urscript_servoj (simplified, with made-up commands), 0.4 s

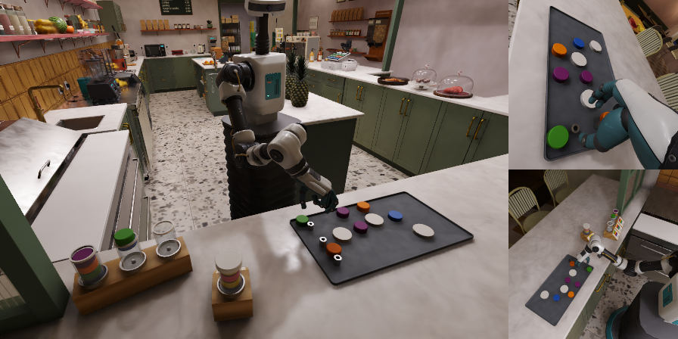R joints 34 10 93 34 -97 -32, 563 -220 94, 1 0 -100, 74 67 0, 54, tips 15 12 124, 24 81 125, 6 81 125, -10 41 66, -22 39 59. Torso joints 429. Base. Camera 984 -727 580, -73 49 -48, 57 82 -2
servoj([0.5995, 0.1747, 1.6304, 0.5905, -1.6943, -0.5629])
rq_move(111)
set_thumb([0.015, 0.012, 0.124])
set_index([0.024, 0.081, 0.125])
set_middle([0.006, 0.081, 0.125])
set_ring([-0.010, 0.041, 0.066])
set_little([-0.022, 0.039, 0.059])
set_torso([0.429])
set_base([0.000, 0.000, 0.0000])

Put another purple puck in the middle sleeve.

servoj([0.6369, -0.0538, 1.5075, 0.4651, -1.7070, -0.7700])
rq_move(110)
set_middle([0.006, 0.082, 0.126])
